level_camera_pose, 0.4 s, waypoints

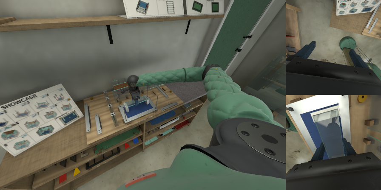R -65 595 543, 0 100 0, -46 0 89, 55. L -732 105 35, 0 100 0, 89 0 45, 110. Base. Head -27 43. Camera 1539, 0 69 72, 100 0 0
R484649386500600500454500589055 L317526259500600500589500545110 B500500500 E500500

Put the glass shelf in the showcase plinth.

R484649386499600500454500589074 E501500
